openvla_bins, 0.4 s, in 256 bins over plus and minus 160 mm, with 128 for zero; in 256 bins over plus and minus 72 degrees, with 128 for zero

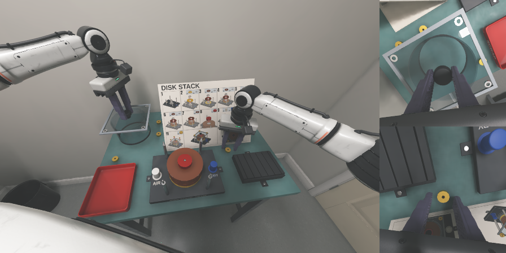R 180 91 577, 0 71 70, -98 -15 15, 42. L -266 -55 533, 0 71 71, -22 69 -69, 35. Base. Head 15 45. Camera 1368, 0 -71 -71

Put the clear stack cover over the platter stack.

128 128 128 128 128 128 84 156 124 64 128 128 128 49 128 128 128 128 128
